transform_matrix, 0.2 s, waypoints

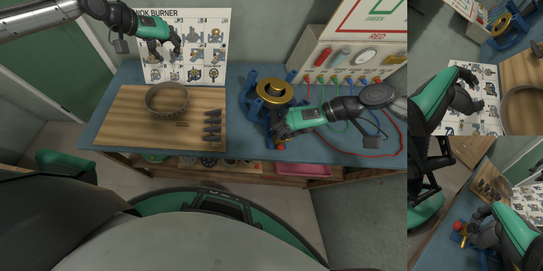R 389 -194 80, 5 3 -100, -14 99 2, 22, tips 14 27 124, 24 63 125, 6 65 126, -10 43 55, -22 42 50. L 536 262 222, 35 4 -94, -55 82 -17, 40, tips 15 -19 124, 24 -75 126, 6 -75 125, -10 -40 66, -22 -39 59. Base. Head 14 57. Camera 104 17 512, 45 13 -88, 24 -97 -2
right matrix: -0.988 -0.144 0.048 0.389 -0.143 0.989 0.028 -0.194 -0.051 0.021 -0.998 0.080; gripper: 0.022; thumb: 0.014 0.027 0.124; index: 0.024 0.063 0.125; middle: 0.006 0.065 0.126; ring: -0.010 0.043 0.055; little: -0.022 0.042 0.050
left matrix: -0.759 -0.549 0.349 0.536 -0.575 0.818 0.036 0.262 -0.305 -0.173 -0.936 0.222; gripper: 0.040; thumb: 0.015 -0.019 0.124; index: 0.024 -0.075 0.126; middle: 0.006 -0.075 0.125; ring: -0.010 -0.040 0.066; little: -0.022 -0.039 0.059
base: 0.000 0.000 0.000
head: 0.248 0.998

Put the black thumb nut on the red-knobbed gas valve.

right matrix: -0.989 -0.139 0.044 0.389 -0.138 0.990 0.030 -0.194 -0.048 0.024 -0.999 0.080; gripper: 0.025; thumb: 0.015 0.025 0.124; index: 0.024 0.065 0.125; middle: 0.006 0.066 0.126; ring: -0.010 0.044 0.055; little: -0.021 0.042 0.051
left matrix: -0.759 -0.549 0.349 0.536 -0.575 0.818 0.036 0.263 -0.305 -0.173 -0.936 0.222; little: -0.021 -0.039 0.059
